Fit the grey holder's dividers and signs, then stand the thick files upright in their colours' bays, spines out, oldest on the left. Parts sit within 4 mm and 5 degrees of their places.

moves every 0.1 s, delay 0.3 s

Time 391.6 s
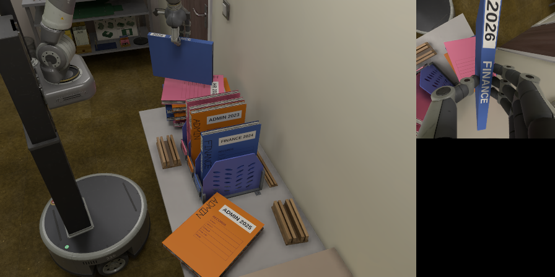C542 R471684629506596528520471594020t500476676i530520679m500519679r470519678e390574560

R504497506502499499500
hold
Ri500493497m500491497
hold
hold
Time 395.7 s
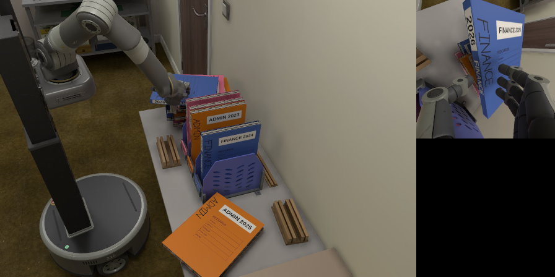C542 R469739586512574567525433570051t500462675i530535678m500536678r470536678e417605511

R492482517489511506500
R493485517491510504500
R492487517492510503500
R492488516492510503500
R491490517493510503500
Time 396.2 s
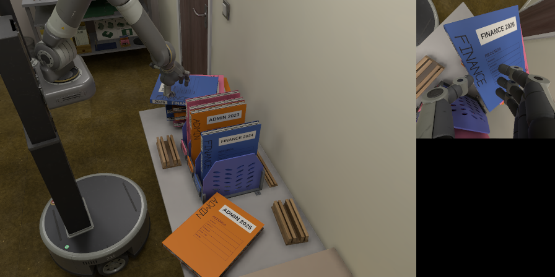C542 R466728593512588545549455575051t500462675i530535678m500536678r470536678e407584543

R491491517494510502500
R492493516494509501500
R491494516494509500500
R491495516495510500500
R491496515495510500500
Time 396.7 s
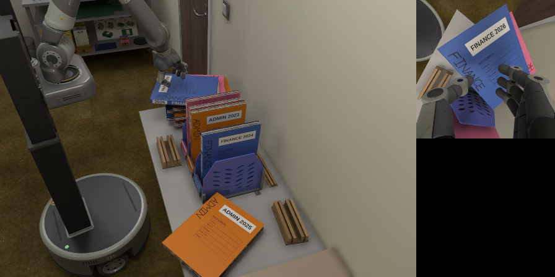C542 R461722602515594530565468569051t500462675i530535678m500536678r470536678e396577562

R491498514496510499500
R492499515496509498500
R491500514496509498500
R491501514497510498500
R491503513498510497500
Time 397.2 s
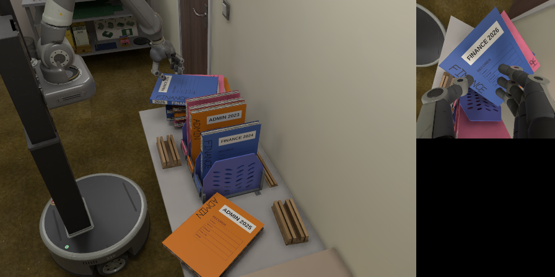C542 R456719610520596518576473559051t500462675i530535678m500536678r470536678e387575574

R490504513498510496500
R489505513498509496500
R489507513498509496500
R489508512499510495500
R488509511499510494500
